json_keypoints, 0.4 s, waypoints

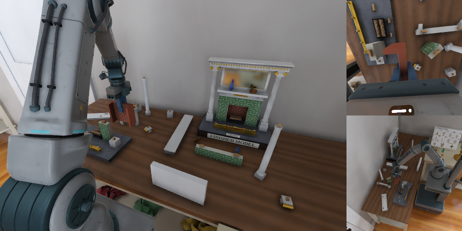R 528 222 149, 0 0 -100, 100 -3 0, 16. Base. Camera -16 -258 525, 79 33 -52, 37 -93 -2
{"arm": {"points": [528.3, 222.1, 269.3, 510.4, 222.1, 149.3, 546.3, 221.0, 149.4]}, "base": [0.0, 0.0, 0.000]}

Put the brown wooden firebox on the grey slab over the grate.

{"arm": {"points": [503.3, 314.9, 254.7, 493.3, 315.0, 134.7, 513.3, 314.4, 134.7]}}
